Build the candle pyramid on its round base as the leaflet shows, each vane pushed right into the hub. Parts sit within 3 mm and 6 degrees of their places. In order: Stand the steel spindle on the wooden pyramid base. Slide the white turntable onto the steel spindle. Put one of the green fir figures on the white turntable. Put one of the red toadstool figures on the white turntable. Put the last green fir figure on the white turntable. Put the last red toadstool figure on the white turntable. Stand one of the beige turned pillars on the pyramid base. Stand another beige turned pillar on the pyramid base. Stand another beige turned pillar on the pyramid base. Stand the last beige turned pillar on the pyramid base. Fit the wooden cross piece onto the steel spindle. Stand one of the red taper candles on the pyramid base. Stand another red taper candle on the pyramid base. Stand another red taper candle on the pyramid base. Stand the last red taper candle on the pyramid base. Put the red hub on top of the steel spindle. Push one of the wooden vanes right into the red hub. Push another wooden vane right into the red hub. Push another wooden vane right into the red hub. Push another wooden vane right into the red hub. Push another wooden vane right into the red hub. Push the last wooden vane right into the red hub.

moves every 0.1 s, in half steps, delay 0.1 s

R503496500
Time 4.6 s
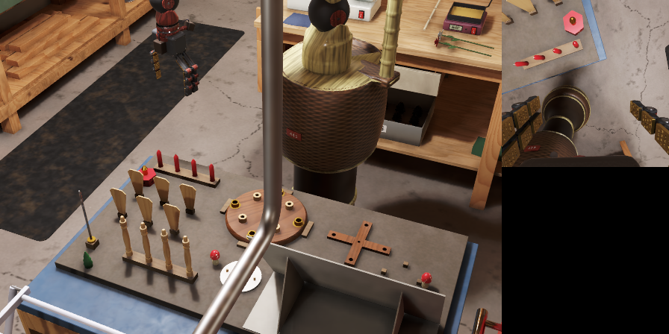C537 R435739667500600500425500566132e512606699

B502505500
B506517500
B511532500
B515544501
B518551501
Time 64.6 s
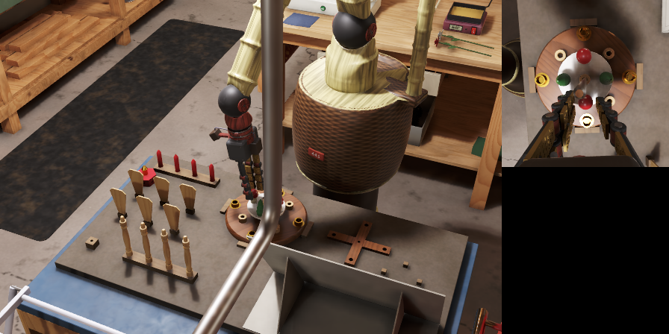C537 R492771587513599495458500409035e528626643

R450416478503522503500
R422434466504526504500
R406454456506528503500
R399460452504528502500
R400460453503526503500
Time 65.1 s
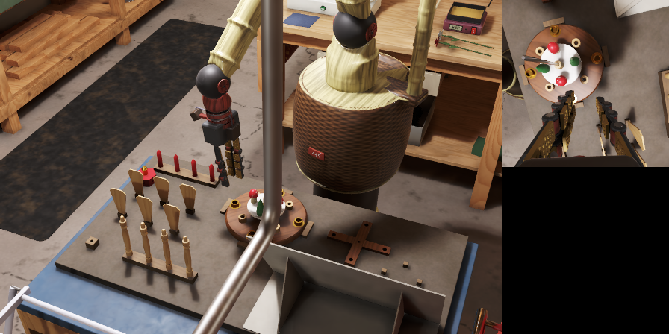C537 R478756580510599495443501418035e527622644

R403458456503526506500
R404458458503528506500
R401462455503528506500
R400470453503526506500
R399482452503526506500
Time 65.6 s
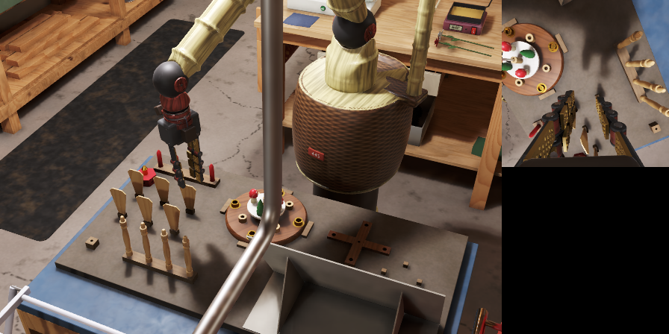C537 R449745567505600497423502436035e515630636

R399492452503526506500
R399502452503528506500
R403512456501526504500
R417522463501522504500
R429526467501518504500
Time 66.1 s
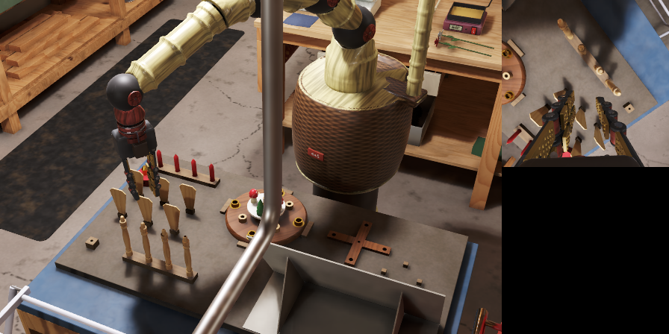C537 R426745555502600499411502454035e499649625

R440526471501516504500
R451526477501512504500
R467522484498508504500
R486512494
hold
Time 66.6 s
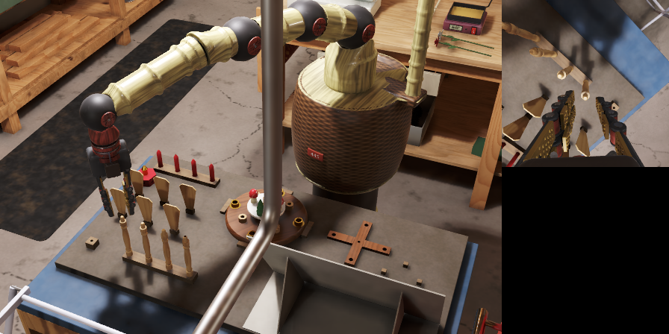C537 R410752547500600501406500466035e489674618

hold
hold
hold
hold
R507500505
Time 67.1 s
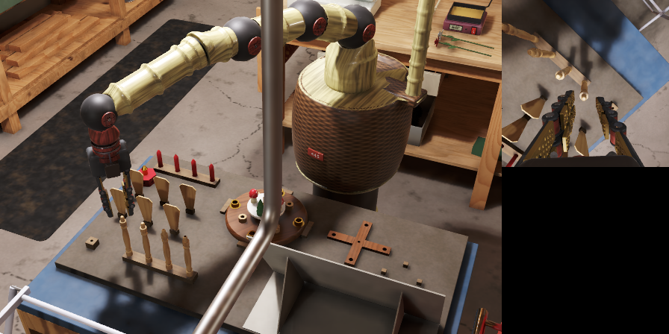C537 R410752547500600500406500466035e489675618

R510498505
hold
hold
hold
hold
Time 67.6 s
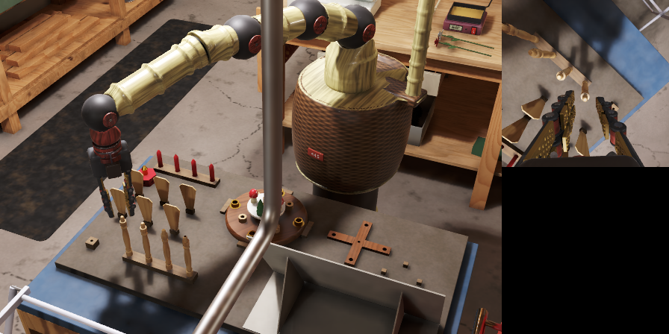C537 R410752547499600500406499466035e489674618

R504536504501500499500e489558488
R505572506
R507598505
R503584503
R505562506
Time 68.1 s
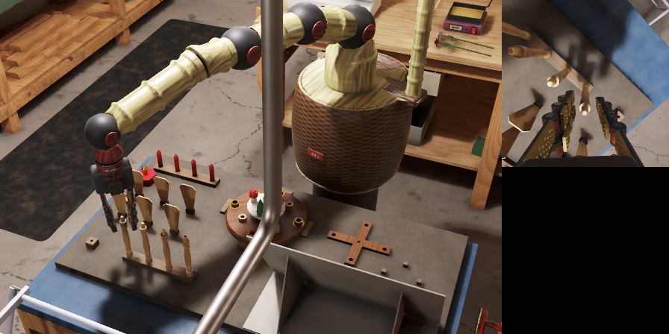C537 R410765547500600501406501466035e488680617

R505534506
R506510503
hold
hold
R504496504500500500465
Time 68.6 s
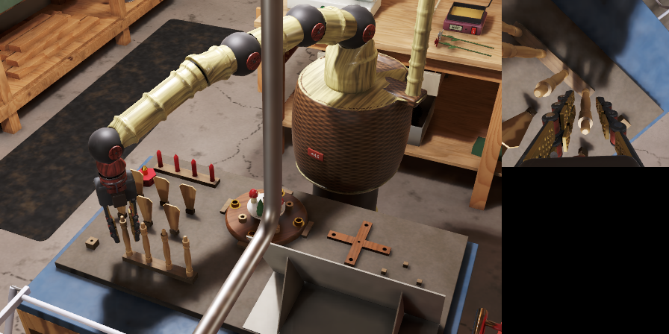C537 R410774547500600501406500466035e488684616

hold
R504496504
Re499536496
hold
hold
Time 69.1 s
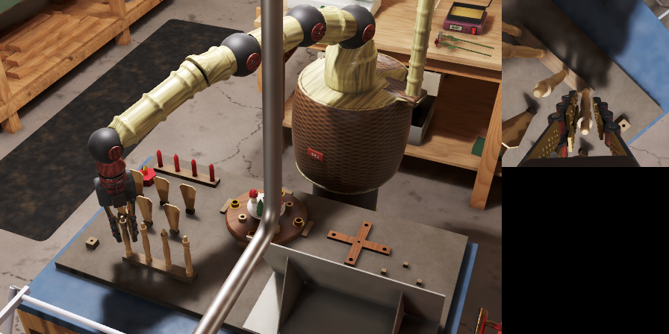C537 R410774547500600501406501466020e488685616

hold
hold
R504494504
R504488504
R504478504
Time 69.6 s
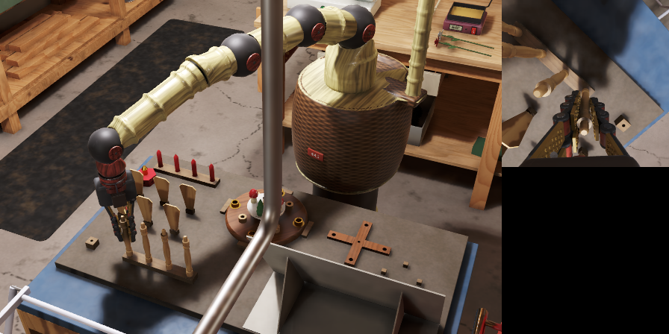C537 R410774547500600501406501466014e488685617

R504468504
R508460506
R522436515500506500500
R543414526500512500500
R563412539500514500500
